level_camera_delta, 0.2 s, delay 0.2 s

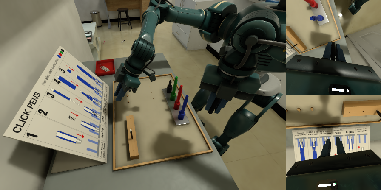R -113 375 364, -51 85 -13, 34 5 -94, 18. L 194 304 241, 0 100 -1, 90 0 -44, 15. Base. Camera 503, -2 72 70, 100 3 0

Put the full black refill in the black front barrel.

R539496405500467493500 L500500500500500500494 B500500500
